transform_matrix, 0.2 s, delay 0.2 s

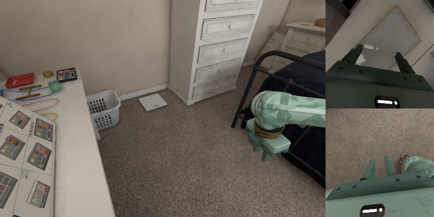R 427 -412 54, -2 -27 -96, -100 1 2, 28. L 553 578 26, 26 24 -93, 68 -73 0, 95. Base. Camera 211 -22 488, 76 -19 -62, -25 -97 0
right matrix: -0.002 -1.000 -0.020 0.427 -0.962 0.008 -0.271 -0.412 0.272 0.018 -0.962 0.054; gripper: 0.028
left matrix: 0.685 0.678 0.265 0.553 0.633 -0.735 0.244 0.578 0.360 0.000 -0.933 0.026; gripper: 0.095
base: 0.000 0.000 0.000

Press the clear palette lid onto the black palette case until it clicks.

right matrix: -0.002 -1.000 -0.020 0.428 -0.962 0.008 -0.273 -0.411 0.273 0.018 -0.962 0.054
left matrix: 0.702 0.668 0.248 0.547 0.625 -0.744 0.236 0.578 0.342 -0.010 -0.940 0.021
